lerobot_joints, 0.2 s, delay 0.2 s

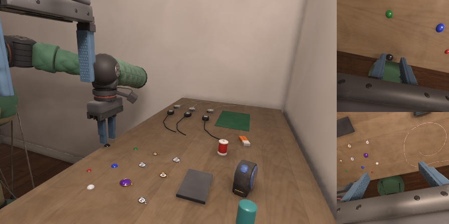R joints 87 38 -62 88 86 -116 48, 855 -236 262, 0 0 -100, 0 -100 0, 110. L joints 76 34 -75 111 80 -100 74, 704 53 35, 0 0 -100, 0 -100 0, 31. Torso joints 521. Camera 1090 -426 301, -35 89 -29, 93 37 4
{"right_j1.pos": 86.7, "right_j2.pos": 37.9, "right_j3.pos": -61.9, "right_j4.pos": 88.1, "right_j5.pos": 85.7, "right_j6.pos": -115.7, "right_j7.pos": 48.4, "right_grip.pos": 100, "left_j1.pos": 75.7, "left_j2.pos": 34.3, "left_j3.pos": -74.9, "left_j4.pos": 111.1, "left_j5.pos": 80.5, "left_j6.pos": -100.4, "left_j7.pos": 74.4, "left_grip.pos": 28, "t1.pos": 521.4}

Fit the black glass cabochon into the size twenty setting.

{"right_j1.pos": 86.7, "right_j2.pos": 37.9, "right_j3.pos": -61.9, "right_j4.pos": 88.1, "right_j5.pos": 85.7, "right_j6.pos": -115.7, "right_j7.pos": 48.4, "right_grip.pos": 100, "left_j1.pos": 75.1, "left_j2.pos": 35.2, "left_j3.pos": -74.9, "left_j4.pos": 112.3, "left_j5.pos": 80.4, "left_j6.pos": -100.3, "left_j7.pos": 74.6, "left_grip.pos": 28, "t1.pos": 521.4}
